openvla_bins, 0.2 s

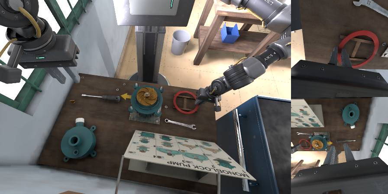R -207 -51 376, -1 44 90, -100 6 -4, 28. L 304 34 796, -18 42 89, -97 -22 -9, 13. Base. Camera 758, 1 -45 -89

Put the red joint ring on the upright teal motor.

128 128 128 128 128 128 65 121 118 106 128 128 128 0 128 128 128
